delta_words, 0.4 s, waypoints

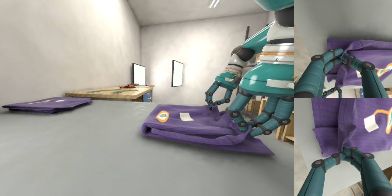R 306 109 441, -36 93 6, -91 -37 17, 0, tips 0 -2 140, 12 6 145, -12 7 144. L 238 110 220, 1 96 26, -98 -5 20, 0, tips 0 5 142, 12 -7 145, -12 -7 144. Base. Head -28 10. Camera 167, 0 17 98, 100 0 0

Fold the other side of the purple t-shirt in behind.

R right 8 down 7 near 3 tipright 2t500520487i500481489m500480490 L right 9 down 7 near 3 tipnear 1 tipright 3t500476485i500521489m500521489 B500500500 E501500
